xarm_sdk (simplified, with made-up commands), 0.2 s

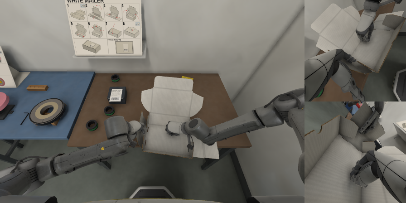R 481 -122 19, 20 -8 -98, 39 92 0, 0, tips 17 43 133, 24 53 134, 6 55 134, -12 55 131. L 414 88 100, -16 11 -98, -81 56 19, 104, tips 9 10 133, 25 -112 135, 7 -117 134, -12 -112 132. Base. Head 0 52. Camera 128 0 780, 62 0 -78, 0 -100 0
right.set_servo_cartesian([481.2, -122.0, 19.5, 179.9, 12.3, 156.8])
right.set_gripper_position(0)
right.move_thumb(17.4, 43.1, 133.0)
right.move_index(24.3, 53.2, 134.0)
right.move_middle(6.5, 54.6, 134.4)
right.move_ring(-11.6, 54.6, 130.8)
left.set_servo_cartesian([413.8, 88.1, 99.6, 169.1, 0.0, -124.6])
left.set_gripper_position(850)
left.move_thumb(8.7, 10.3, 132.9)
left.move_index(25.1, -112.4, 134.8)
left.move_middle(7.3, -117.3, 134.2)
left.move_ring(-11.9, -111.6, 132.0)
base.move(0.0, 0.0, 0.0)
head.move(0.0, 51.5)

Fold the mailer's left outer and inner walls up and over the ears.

right.set_servo_cartesian([480.0, -123.0, 14.3, 180.1, 12.3, 156.9])
right.set_gripper_position(1)
right.move_thumb(17.5, 44.4, 132.8)
right.move_index(25.3, 55.7, 135.0)
right.move_middle(6.4, 55.1, 134.6)
right.move_ring(-12.0, 54.9, 130.8)
left.set_servo_cartesian([415.9, 98.8, 90.0, 165.7, -0.3, -136.1])
left.set_gripper_position(774)
left.move_thumb(9.0, 10.5, 133.0)
left.move_index(25.1, -112.3, 134.6)
left.move_middle(2.4, -98.1, 137.1)
left.move_ring(-4.5, -127.3, 124.0)
head.move(-0.1, 51.5)
